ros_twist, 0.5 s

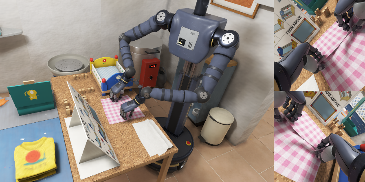R 463 -227 13, 1 0 -100, 99 -13 1, 6, tips 16 36 121, 20 51 123, 4 63 123, -13 58 122, -28 60 109. L 529 -74 16, 2 -1 -100, -79 61 -2, 18, tips 15 -21 124, 21 -58 126, 4 -50 126, -13 -47 121, -28 -49 110. Base. Camera 1195 518 859, -64 -51 -58, -68 73 11

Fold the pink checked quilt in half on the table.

right_twist: {linear: {x: 0.000, y: 0.000, z: 0.000}, angular: {x: 0.00, y: 0.00, z: 0.00}}
right_gripper: {position: 0.000}
right_thumb: {thumb_x: 0.001, thumb_y: 0.008, thumb_z: -0.001}
right_index: {index_x: -0.001, index_y: -0.012, index_z: -0.001}
right_middle: {middle_x: 0.002, middle_y: -0.013, middle_z: 0.000}
right_ring: {ring_x: 0.000, ring_y: -0.015, ring_z: 0.000}
right_little: {little_x: -0.001, little_y: -0.014, little_z: 0.000}
left_twist: {linear: {x: 0.000, y: 0.000, z: 0.000}, angular: {x: 0.00, y: 0.00, z: 0.00}}
left_gripper: {position: 0.000}
left_thumb: {thumb_x: 0.004, thumb_y: -0.049, thumb_z: -0.013}
left_index: {index_x: -0.002, index_y: 0.030, index_z: -0.009}
left_middle: {middle_x: 0.002, middle_y: 0.012, middle_z: -0.006}
left_ring: {ring_x: 0.000, ring_y: 0.000, ring_z: 0.000}
left_little: {little_x: 0.001, little_y: 0.002, little_z: 0.000}
cmd_vel: {linear: {x: 0.000, y: 0.000}, angular: {z: 0.000}}
